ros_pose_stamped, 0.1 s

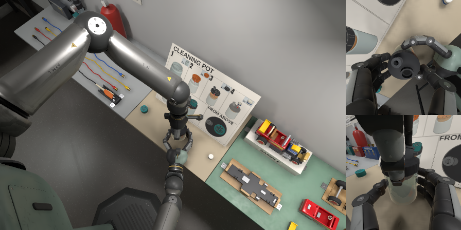R 525 194 41, 62 78 -11, 78 -62 0, 62, tips 0 -43 145, 23 36 147, 0 36 147, -23 36 147. L 528 205 93, 0 0 -100, -62 -78 -1, 71, tips 0 46 145, 23 -36 146, 0 -42 147, -23 -34 147. Camera 346 -81 999, 20 35 -92, 84 -54 -3
right_pose: {position: {x: 0.5251, y: 0.1939, z: 0.0413}, orientation: {x: -0.670, y: -0.324, z: -0.603, w: 0.289}}
right_gripper: {position: 0.0616}
right_thumb: {thumb_x: 0.0000, thumb_y: -0.0429, thumb_z: 0.1449}
right_index: {index_x: 0.0230, index_y: 0.0364, index_z: 0.1466}
right_middle: {middle_x: 0.0000, middle_y: 0.0364, middle_z: 0.1466}
right_ring: {ring_x: -0.0230, ring_y: 0.0364, ring_z: 0.1466}
left_pose: {position: {x: 0.5276, y: 0.2046, z: 0.0928}, orientation: {x: -0.944, y: 0.330, z: -0.001, w: 0.003}}
left_gripper: {position: 0.0708}
left_thumb: {thumb_x: 0.0000, thumb_y: 0.0463, thumb_z: 0.1448}
left_index: {index_x: 0.0230, index_y: -0.0363, index_z: 0.1464}
left_middle: {middle_x: 0.0000, middle_y: -0.0422, middle_z: 0.1467}
left_ring: {ring_x: -0.0230, ring_y: -0.0342, ring_z: 0.1468}

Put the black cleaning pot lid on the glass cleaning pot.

right_pose: {position: {x: 0.5245, y: 0.1946, z: 0.0394}, orientation: {x: -0.670, y: -0.325, z: -0.601, w: 0.289}}
right_gripper: {position: 0.0471}
right_thumb: {thumb_x: 0.0000, thumb_y: -0.0154, thumb_z: 0.1390}
right_index: {index_x: 0.0230, index_y: 0.0196, index_z: 0.1435}
right_middle: {middle_x: 0.0000, middle_y: 0.0196, middle_z: 0.1435}
right_ring: {ring_x: -0.0230, ring_y: 0.0196, ring_z: 0.1435}
left_pose: {position: {x: 0.5271, y: 0.2046, z: 0.0918}, orientation: {x: -0.967, y: 0.255, z: 0.000, w: 0.002}}
left_gripper: {position: 0.0864}
left_thumb: {thumb_x: 0.0000, thumb_y: 0.0553, thumb_z: 0.1448}
left_index: {index_x: 0.0230, index_y: -0.0523, index_z: 0.1464}
left_middle: {middle_x: 0.0000, middle_y: -0.0522, middle_z: 0.1467}
left_ring: {ring_x: -0.0230, ring_y: -0.0502, ring_z: 0.1468}
